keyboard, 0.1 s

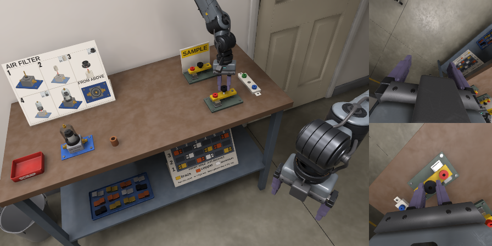R 101 793 949, -3 99 -17, -98 0 18, 29. L 203 599 295, 0 100 0, -77 0 64, 94. Base. Camera 882, -7 73 68, 100 10 0

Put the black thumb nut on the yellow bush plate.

R> f1 w1 x29
